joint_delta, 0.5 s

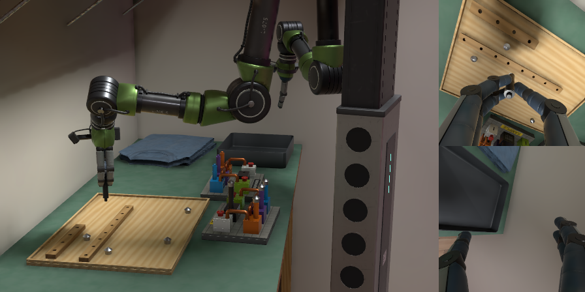R joints 51 -17 131 0 -106 -1, 319 -511 1095, 48 -57 -67, 43 -51 74, 126, tips 0 -75 146, 12 74 147, -12 74 147. L joints 29 2 97 38 -91 102, 470 363 980, -1 2 -100, 62 -79 -2, 2, tips 0 11 145, 12 -9 147, -12 -8 146. Torso joints 821. Base. Camera -454 1718 1481, 39 -88 -25, -91 -41 0

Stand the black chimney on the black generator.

R499501499500500500500t500500500i500500500m500500500 L240350665459588655498t500493497i500506498m500506498 B500500500
